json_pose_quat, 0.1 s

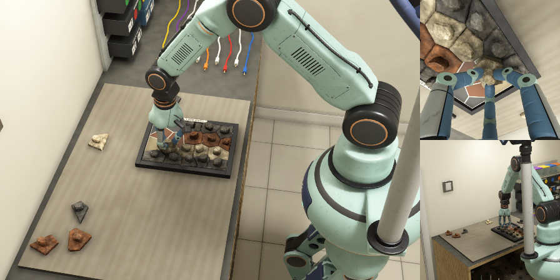R 504 -90 61, 1 2 -100, 93 36 1, 19, tips 0 -19 146, 12 7 146, -17 9 146. Base. Camera 222 876 1145, 11 -67 -73, -99 -17 1
{"arm": {"position": [0.504, -0.090, 0.061], "rotation": [0.002, -0.565, -0.825, -0.009], "gripper": 0.019, "thumb": [0.000, -0.019, 0.146], "index": [0.012, 0.007, 0.146], "middle": [-0.017, 0.009, 0.146]}, "base": [0.000, 0.000, 0.000]}

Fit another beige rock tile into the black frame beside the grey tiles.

{"arm": {"rotation": [0.002, -0.561, -0.828, -0.009], "gripper": 0.004, "thumb": [0.000, -0.007, 0.140], "index": [-0.002, -0.001, 0.138], "middle": [-0.002, -0.001, 0.138]}}
